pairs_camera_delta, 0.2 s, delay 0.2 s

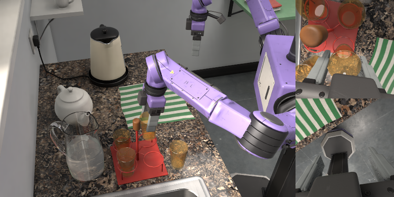R 196 -214 1302, 0 77 64, 13 -64 76, 94. L 2 73 1037, -15 78 60, -25 -62 74, 59. Base. Camera 1764, 0 -77 -64

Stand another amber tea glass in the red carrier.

R: position x=+1 y=+0 z=+0 | L: position x=-6 y=+1 z=-3 rotation rx=-0.2 ry=-0.2 rz=+0.3 grip=-8 | base forward=+0 left=+0 turn_left=+0.0
